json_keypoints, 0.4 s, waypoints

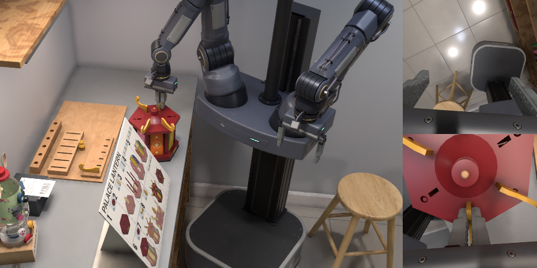R 259 -301 169, 0 0 -100, 29 -96 0, 5. L 344 284 310, 0 0 -100, 0 -100 0, 110. Base. Camera 1508 696 1292, -66 -43 -62, -58 82 5
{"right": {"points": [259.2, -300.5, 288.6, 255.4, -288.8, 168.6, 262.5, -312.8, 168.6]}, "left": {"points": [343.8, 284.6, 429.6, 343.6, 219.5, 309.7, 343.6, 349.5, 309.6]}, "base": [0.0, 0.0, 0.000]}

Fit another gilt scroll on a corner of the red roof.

{"right": {"points": [260.3, -302.2, 282.6, 257.2, -292.8, 162.6, 263.0, -312.1, 162.6]}, "left": {"points": [343.8, 284.4, 429.6, 343.7, 219.3, 309.6, 343.7, 349.3, 309.6]}, "base": [-0.1, -0.2, 0.000]}
